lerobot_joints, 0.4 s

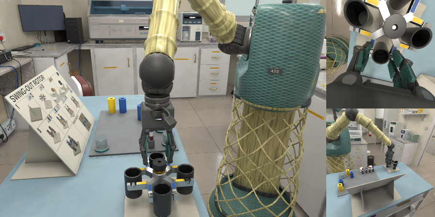R joints 127 17 18 82 -32 -52 -15, 874 -254 112, 0 -1 -100, 56 -83 1, 54. Torso joints 680. Camera 1387 5 475, -84 -40 -37, -43 90 1
{"j1.pos": 126.5, "j2.pos": 16.8, "j3.pos": 18.0, "j4.pos": 81.8, "j5.pos": -32.2, "j6.pos": -51.6, "j7.pos": -14.7, "grip.pos": 48, "t1.pos": 680.0}

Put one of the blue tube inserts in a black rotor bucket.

{"j1.pos": 127.4, "j2.pos": 16.9, "j3.pos": 18.1, "j4.pos": 81.7, "j5.pos": -31.9, "j6.pos": -52.6, "j7.pos": -15.0, "grip.pos": 48, "t1.pos": 680.1}
